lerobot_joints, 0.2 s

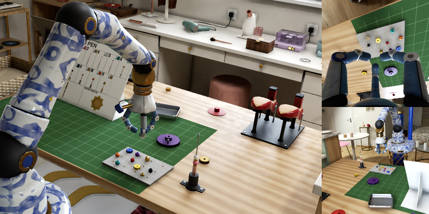R joints 15 32 -1 95 0 53 -44, 534 -135 152, 1 -1 -100, 88 47 0, 24, tips 0 -20 132, 17 10 132, -17 10 132. Torso joints 542. Camera -620 -546 815, 87 26 -42, 32 -95 7
{"j1.pos": 15.2, "j2.pos": 32.1, "j3.pos": -0.8, "j4.pos": 94.6, "j5.pos": 0.3, "j6.pos": 52.8, "j7.pos": -44.4, "grip.pos": 17, "thumb_x.pos": 0.0, "thumb_y.pos": -20.0, "thumb_z.pos": 132.0, "index_x.pos": 17.2, "index_y.pos": 10.0, "index_z.pos": 132.2, "middle_x.pos": -17.4, "middle_y.pos": 9.8, "middle_z.pos": 132.3, "t1.pos": 541.7}

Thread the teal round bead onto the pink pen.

{"j1.pos": 11.2, "j2.pos": 34.2, "j3.pos": -0.5, "j4.pos": 98.2, "j5.pos": 0.1, "j6.pos": 47.1, "j7.pos": -44.9, "grip.pos": 17, "thumb_x.pos": 0.0, "thumb_y.pos": -19.7, "thumb_z.pos": 132.1, "index_x.pos": 17.3, "index_y.pos": 10.1, "index_z.pos": 132.3, "middle_x.pos": -17.0, "middle_y.pos": 9.7, "middle_z.pos": 131.7, "t1.pos": 540.4}
